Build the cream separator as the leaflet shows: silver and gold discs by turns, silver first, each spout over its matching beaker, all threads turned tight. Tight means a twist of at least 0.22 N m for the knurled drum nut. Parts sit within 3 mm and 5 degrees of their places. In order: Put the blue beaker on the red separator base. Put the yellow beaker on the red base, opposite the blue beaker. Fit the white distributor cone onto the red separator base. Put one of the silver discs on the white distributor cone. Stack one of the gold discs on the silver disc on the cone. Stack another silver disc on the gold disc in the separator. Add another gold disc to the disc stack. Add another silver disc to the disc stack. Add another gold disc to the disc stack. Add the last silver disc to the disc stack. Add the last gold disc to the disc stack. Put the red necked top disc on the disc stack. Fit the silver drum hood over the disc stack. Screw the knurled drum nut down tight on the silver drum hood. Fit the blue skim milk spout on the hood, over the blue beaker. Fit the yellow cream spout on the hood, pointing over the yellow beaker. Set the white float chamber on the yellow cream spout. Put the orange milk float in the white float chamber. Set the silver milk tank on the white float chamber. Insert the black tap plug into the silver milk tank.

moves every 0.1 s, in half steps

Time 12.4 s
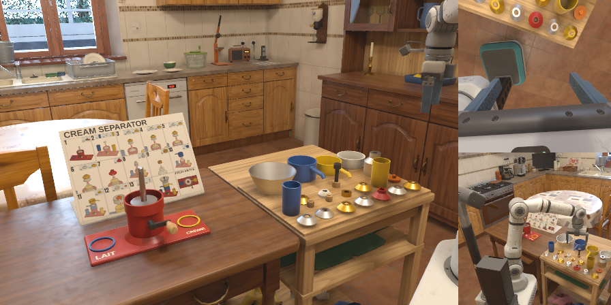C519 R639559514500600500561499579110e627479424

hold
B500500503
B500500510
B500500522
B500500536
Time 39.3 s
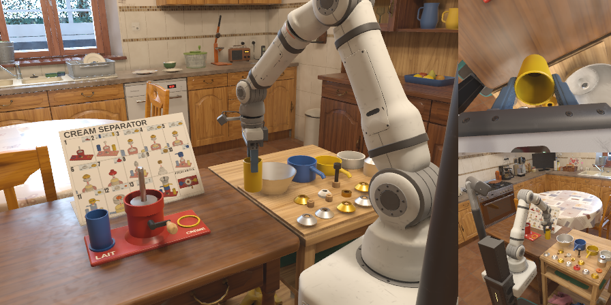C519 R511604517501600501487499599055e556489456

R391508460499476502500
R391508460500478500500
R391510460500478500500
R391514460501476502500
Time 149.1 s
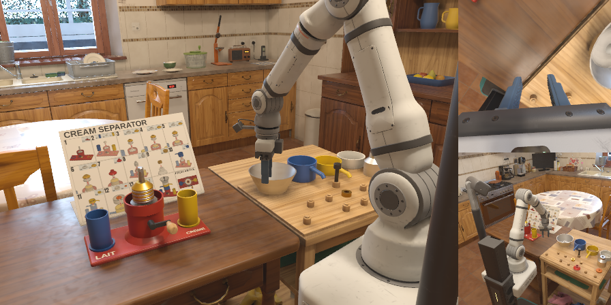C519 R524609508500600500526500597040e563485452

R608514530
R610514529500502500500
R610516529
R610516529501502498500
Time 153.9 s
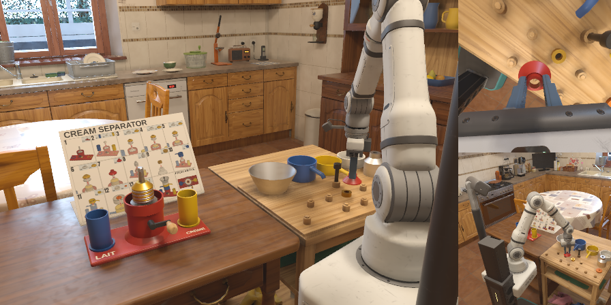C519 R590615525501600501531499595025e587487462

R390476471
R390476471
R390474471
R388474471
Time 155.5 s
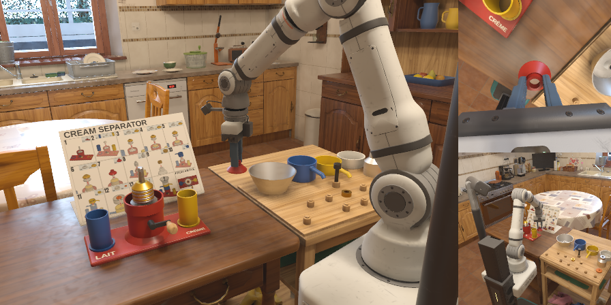C519 R499593502500600501531499595025e556485446

R390476471
R390474473
R390474473
R390474471
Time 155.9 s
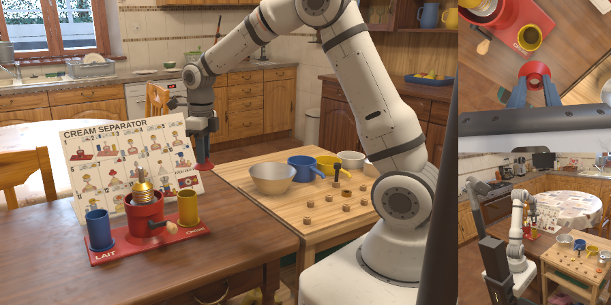C519 R476588496500600501531500595025e545489447

R390474471
R390474471
R390474473
R397476473
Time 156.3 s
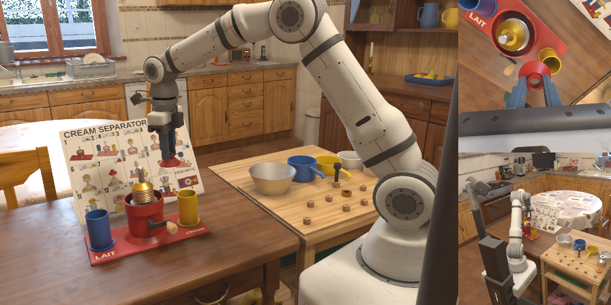C519 R456584491500600500531500595025e532497447

R406480475
R431494482
R455506488
R480508495
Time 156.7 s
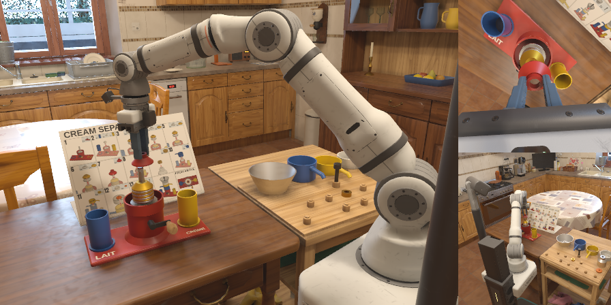C519 R439581486500600500531500595025e521505447

R493502498
hold
hold
R499508498
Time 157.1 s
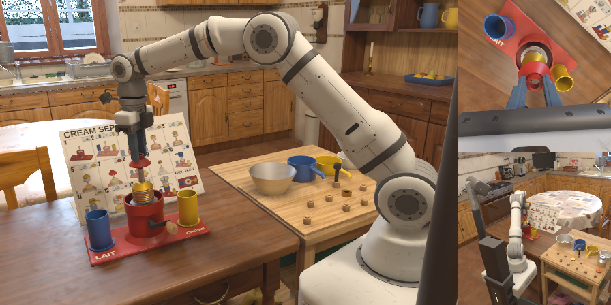C519 R437582486499600500531500595025e521505447

R499514496
R499520496
R500520500
R502518499
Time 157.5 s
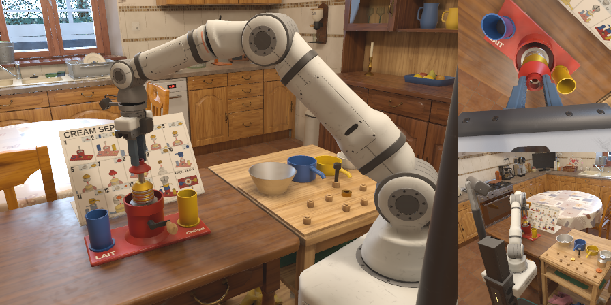C519 R437586486499600500531500595025e520506447

R502516499
R500514500
R500516500
R500522500
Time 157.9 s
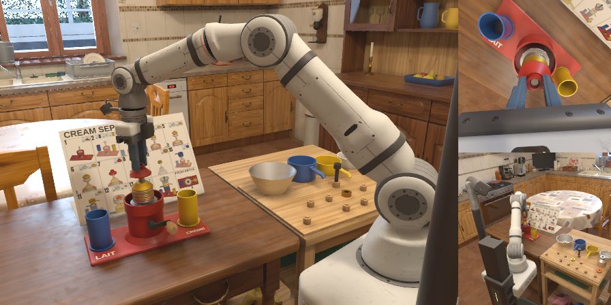C519 R437589486499600500531500595025e520506448

R500532500
R500534500
R500532500
R500522500
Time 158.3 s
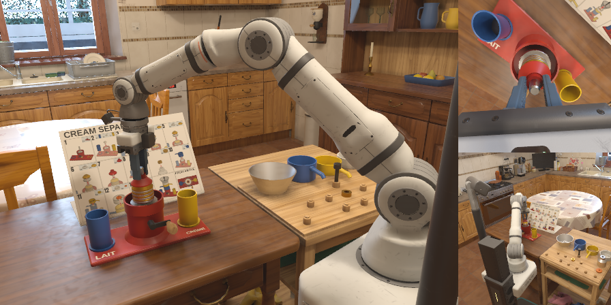C519 R437596486499600500531500595025e518508448

R500512500
R500504500
hold
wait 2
R500498500500500500510
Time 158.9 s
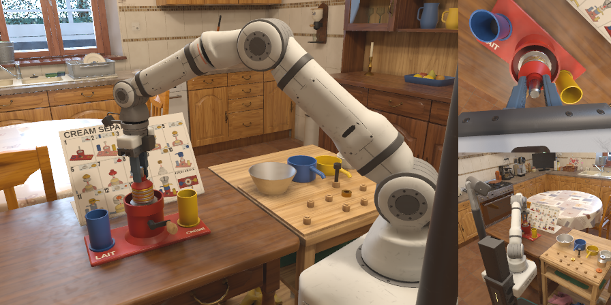C519 R437597486499600500531500595025e518508448

hold
hold
hold
hold
hold
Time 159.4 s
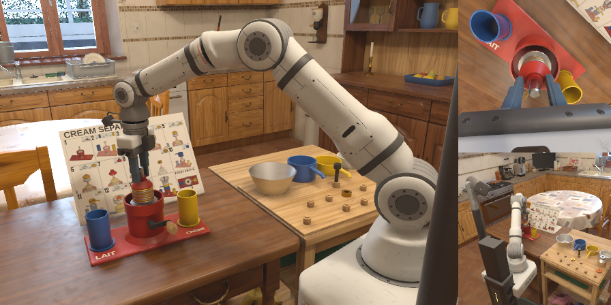C519 R437597486499600500531500595035e518508448

R502486501
R505458503
R526442511
R560446529500498500500
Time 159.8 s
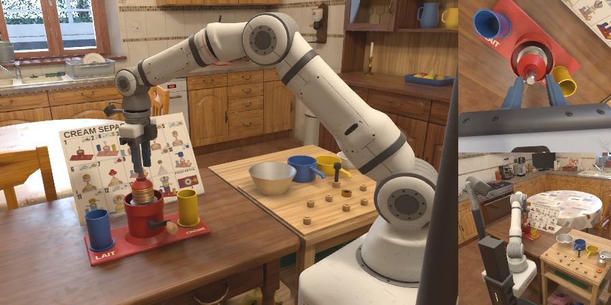C519 R440589487499600500531500595036e521506448

R590464545
R605482555
R605502554500498500518
R602512552
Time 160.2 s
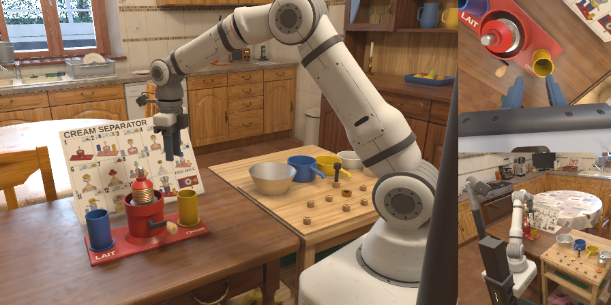C519 R458586496499600500530500595035e534496450

R605514555
R605512555
R605514554501498498500
R605514554
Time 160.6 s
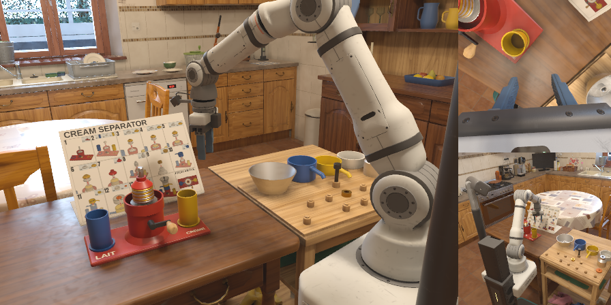C519 R480589508499600500529500596053e545491452

R605514554
R605512554500500500500
R605514554500498500500
R603514554
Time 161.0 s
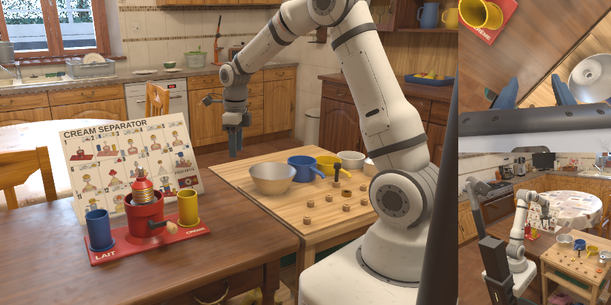C519 R504592520499600500527500596053e554489455

R603514554
R603514554
R605514554499498498500
R605514554
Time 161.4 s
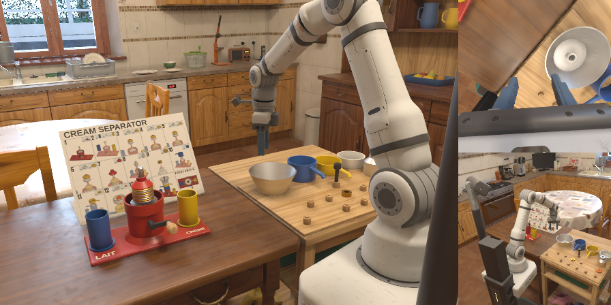C519 R523595530499600500527500596053e562488459

R605514554
R603514554502498499500
R603512554
R603512554
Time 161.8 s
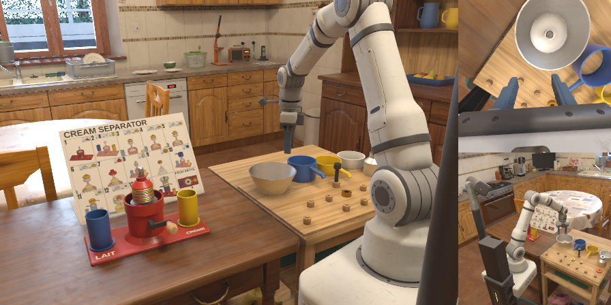C519 R545598541499600500526500597053e569489465

R605514554
R605514554499498498500
R603514554
R603514554
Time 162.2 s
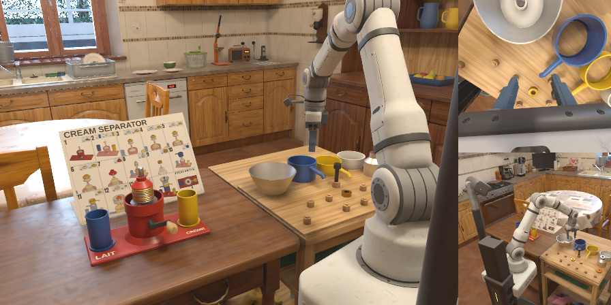C519 R569601553500600500525500597053e577493473

R603514554502500499500
R605514554502498499500
R605514554
R603514554
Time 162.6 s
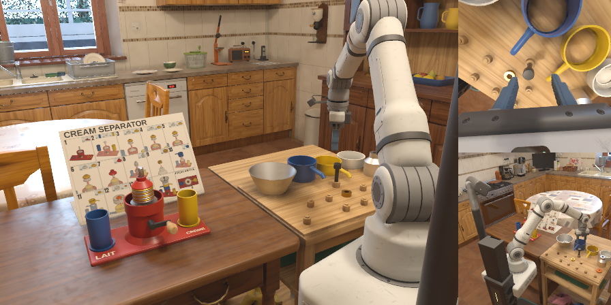C519 R591604564500600500524500597053e586499481

R603512556500498500500
R605512554
R605514554
R603514554
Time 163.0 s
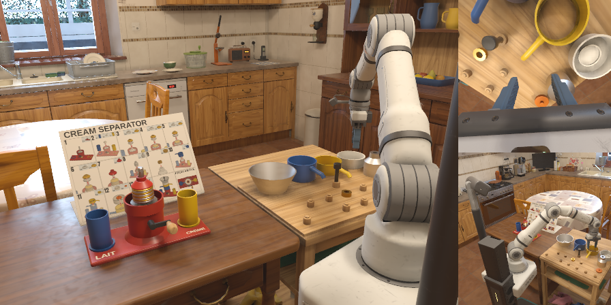C519 R610606574500600500523500597053e596508490

R600514553502498499500
R595514550
R578518540
R551524527
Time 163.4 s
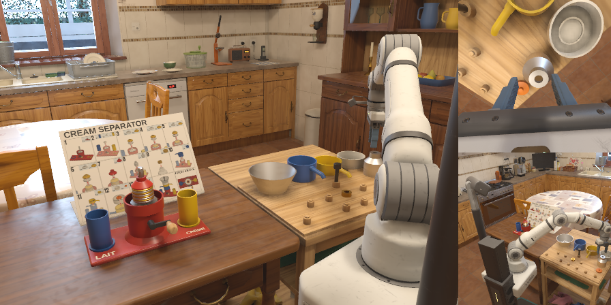C519 R630610584499600500522500598053e606520498

R525522514
hold
R501502502
hold
hold
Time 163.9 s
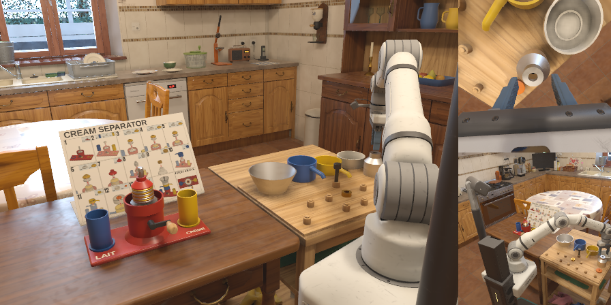C519 R632613585500600501522499598053e607523500

R503522497499500498500
R504542493
R504548493
R501536498
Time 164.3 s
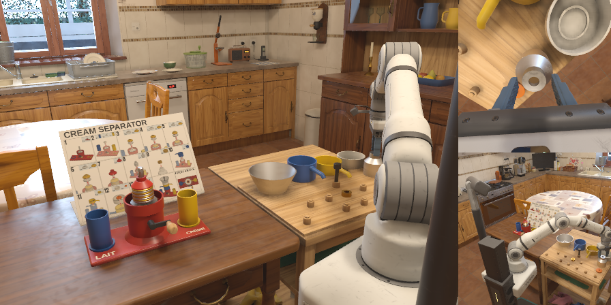C519 R633619585501600500522500598053e608525501

R500520500
hold
hold
R500498500500500500460
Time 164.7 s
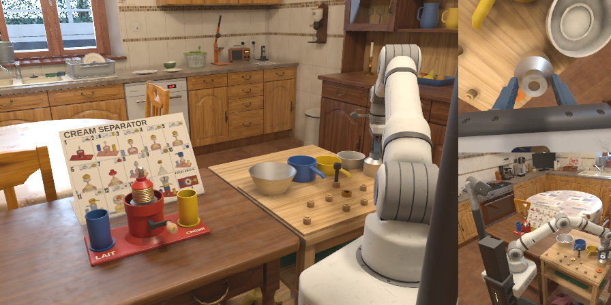C519 R633622585501600500522499598053e608526502

R500498500500500500460
R500500500500500500460
R500500500500500500460
R500500500500500500460
